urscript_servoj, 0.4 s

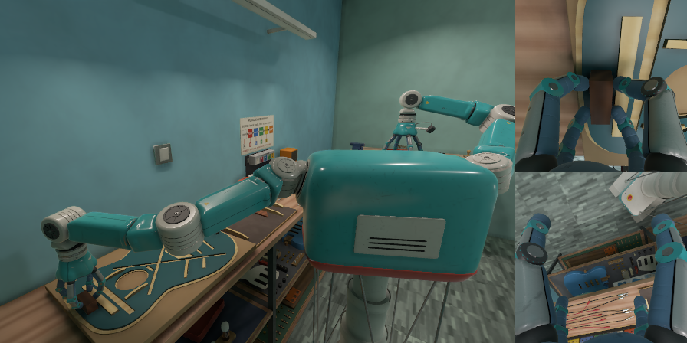R joints 104 64 -63 110 -61 103 164, 371 -196 346, 0 0 -100, 0 100 0, 126, tips 0 -73 123, 72 0 123, 0 72 123, -72 0 123. L joints -61 50 72 54 -108 91 -67, -220 792 68, 0 1 -100, 94 35 0, 40, tips 0 26 123, 26 0 123, 0 -27 123, -26 0 123. Torso joints 466. Base. Camera -662 253 556, 95 14 -28, 14 -99 -2
servoj([1.8097, 1.1160, -1.1058, 1.9181, -1.0714, 1.8012, 2.8592]) # right
rq_move(0) # right
set_thumb([0.000, -0.073, 0.123]) # right
set_index([0.072, 0.000, 0.123]) # right
set_middle([0.000, 0.072, 0.123]) # right
set_ring([-0.072, 0.000, 0.123]) # right
servoj([-1.0596, 0.8696, 1.2528, 0.9370, -1.8776, 1.5951, -1.1678]) # left
rq_move(174) # left
set_thumb([0.000, 0.026, 0.123]) # left
set_index([0.026, 0.000, 0.123]) # left
set_middle([0.000, -0.027, 0.123]) # left
set_ring([-0.026, 0.000, 0.123]) # left
set_torso([0.466])
set_base([0.000, 0.000, 0.0000])

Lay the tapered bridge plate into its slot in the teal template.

servoj([-1.0779, 0.8733, 1.2644, 0.9473, -1.8658, 1.6083, -1.1623]) # left
rq_move(158) # left
set_thumb([0.000, 0.031, 0.123]) # left
set_index([0.031, 0.000, 0.123]) # left
set_middle([0.000, -0.030, 0.123]) # left
set_ring([-0.031, 0.000, 0.123]) # left
set_base([0.000, 0.000, -0.0005])
